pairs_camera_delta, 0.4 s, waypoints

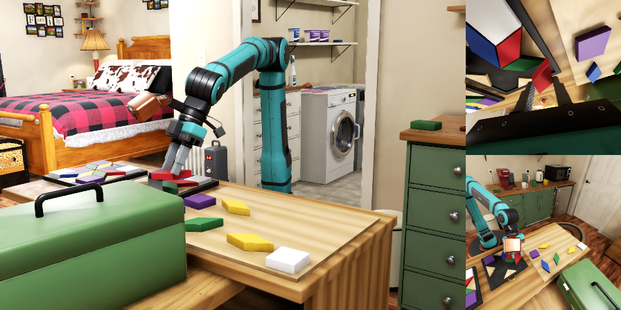R -153 33 1172, -37 93 -9, 58 16 -80, 37. Camera 1250, -2 -98 -22

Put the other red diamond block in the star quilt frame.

position x=-63 y=-4 z=+68 rotation rx=+0.7 ry=+19.3 rz=+4.4 grip=-9
